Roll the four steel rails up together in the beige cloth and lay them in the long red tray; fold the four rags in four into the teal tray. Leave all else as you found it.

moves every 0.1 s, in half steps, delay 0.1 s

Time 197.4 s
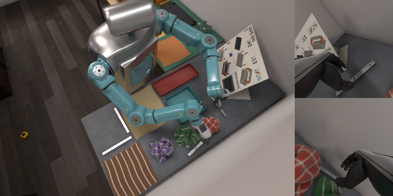C564 R565725304504600495556494418035t515522624i521572625m504572625e479701325 L605736363500600500411500454049t515491626i519414627m504441615e576676423

Lt501521496i496481496m502515461
Lt501512497m501506478
Lm500501490
Lm500500496
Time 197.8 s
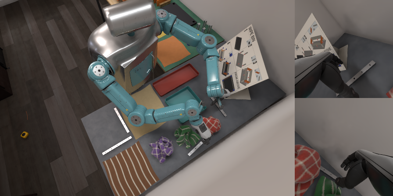C564 R565725304504600495556494418035t515522624i521572625m504572625e479701325 L605736363500600500411500454071t515512623i515395624m506457577e576676423

hold
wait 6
Lt500497501i500502501
L500504500t500495502i500505502
L500506500
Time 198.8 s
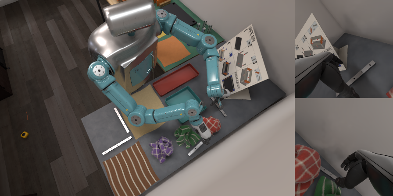C564 R565725304504600495556494418035t515522624i521572625m504572625e479701325 L605736363500600500411500454069t515510624i515396624m506456575e576676423

L498506499t500495501i500506501
L498506499t500496501i500505501m500500499
L500506500t500488502i500512502m500500497
L500506500t500498500i500503500m500501500
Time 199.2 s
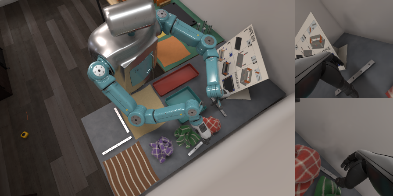C564 R565725304504600495556494418035t515522624i521572625m504572625e479701325 L605738363500600500411500454058t515503626i515405626m506456574e576677423

L500506500t500498499i500502499m500500501
Lt500503498
L500504500t500497499i500502499
L500506500i500505497
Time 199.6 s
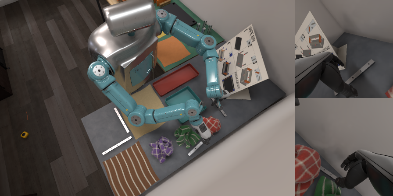C564 R565725304504600495556494418035t515522624i521572625m504572625e479701325 L605739363500600500411500454054t516501624i516407625m506456575e575677423

L500506500500498500500t500496500i500505496
L500506500t500495497i500505493
L500504500t500495495i500504492
L500504500t499495492i499504492
